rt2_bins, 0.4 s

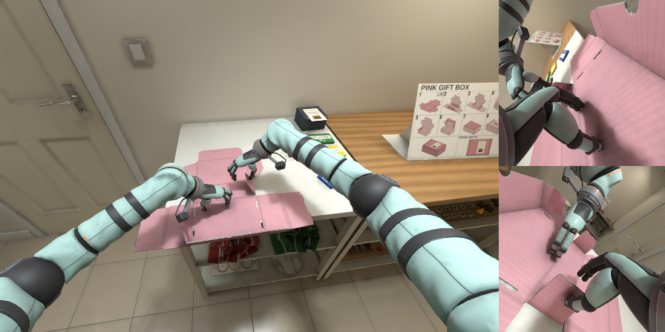R 600 -62 915, 5 7 -100, 9 99 8, 40, tips 13 13 104, 18 65 105, 4 65 105. L 525 31 875, 17 2 -98, -27 96 -3, 61, tips 12 -1 104, 17 -73 106, 3 -76 105. Base. Head -8 38. Camera 124 -12 1411, 73 -11 -68, -14 -99 1

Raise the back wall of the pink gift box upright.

0 128 115 129 121 133 128 194 129 140 126 128 120 126 128 124 127 128 128 128 128 128 128 62 128 128 128 128 127 128 128 128 128 128 128 128 128 128
